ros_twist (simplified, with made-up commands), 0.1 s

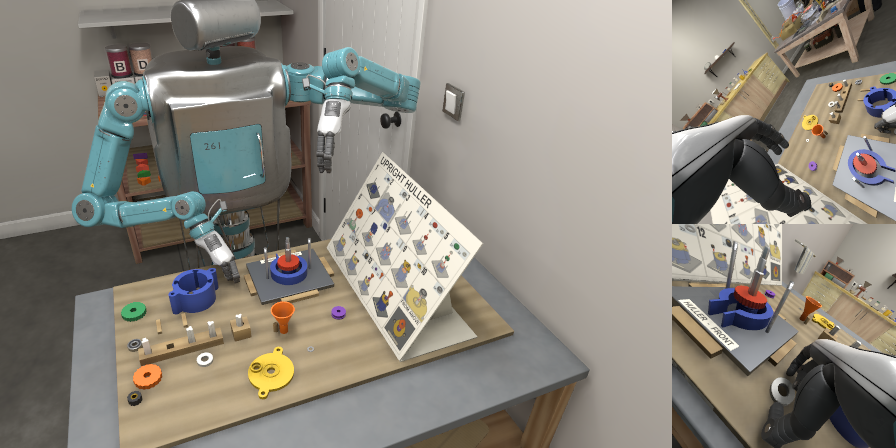R 358 -68 14, -4 21 -98, 98 18 0, 28, tips 16 17 107, 16 77 108, 6 44 74. L 439 180 358, 0 0 -100, -87 50 0, 68, tips 15 -5 124, 23 -88 126, 7 -88 125. Base. Camera 1429 -210 881, -77 32 -55, 38 93 1

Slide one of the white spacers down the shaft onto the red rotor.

right_twist: {linear: {x: -0.002, y: -0.005, z: -0.010}, angular: {x: 0.00, y: 0.00, z: 0.00}}
right_gripper: {position: 0.029}
right_thumb: {thumb_x: 0.000, thumb_y: 0.000, thumb_z: 0.000}
right_index: {index_x: 0.000, index_y: 0.000, index_z: 0.000}
right_middle: {middle_x: 0.000, middle_y: 0.000, middle_z: 0.000}
left_twist: {linear: {x: 0.000, y: 0.000, z: 0.000}, angular: {x: 0.00, y: 0.00, z: 0.00}}
left_gripper: {position: 0.068}
left_thumb: {thumb_x: 0.000, thumb_y: 0.000, thumb_z: 0.000}
left_index: {index_x: 0.000, index_y: 0.000, index_z: 0.000}
left_middle: {middle_x: 0.000, middle_y: 0.000, middle_z: 0.000}
cmd_vel: {linear: {x: 0.000, y: 0.000}, angular: {z: 0.00}}
